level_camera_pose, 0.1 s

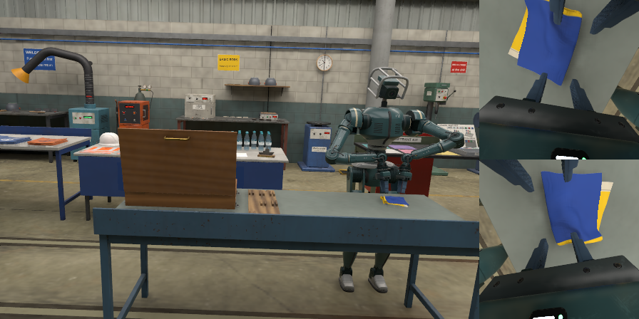R 935 616 2168, 14 97 -19, 0 -19 -98, 46. L 1035 614 2163, -14 97 -20, 0 20 98, 46. Base. Camera 663, 1 20 98, 100 -3 0
R734654792514597481500481402046 L759654791486597480500520598046 B500500500

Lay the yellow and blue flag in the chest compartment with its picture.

R734653792514599492501492400046 L759653790486599491500509600046
